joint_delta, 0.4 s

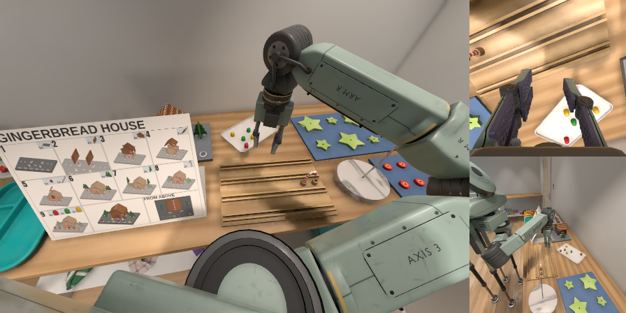R joints 65 105 -65 121 -63 101 66, 588 2 994, 1 2 -100, 5 100 2, 42. Torso joints 617. Base. Head 13 50. Camera 231 17 1343, 63 14 -77, 22 -98 0

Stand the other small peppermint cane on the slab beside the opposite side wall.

R618499500505504501216500 T499 B500500500
